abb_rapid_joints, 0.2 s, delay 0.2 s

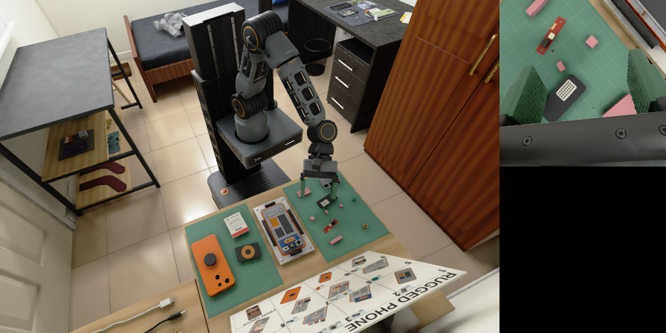R joints -8 12 124 101 -34 112, 527 -36 65, 58 -47 -67, -62 -78 1, 81. Torso joints 369. Base. Camera 825 -391 749, -58 27 -77, 51 86 -8
MoveAbsJ [-8.2,12.4,123.6,100.8,-33.6,112.3], vmax, fine, tool0;
g_MoveTo 81.0;
Set_torso [368.9];
Set_base [0.0,0.0,0.0];

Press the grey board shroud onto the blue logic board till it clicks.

MoveAbsJ [-11.7,6.4,131.4,89.4,-24.1,114.6], vmax, fine, tool0;
Set_base [0.2,0.0,0.0];
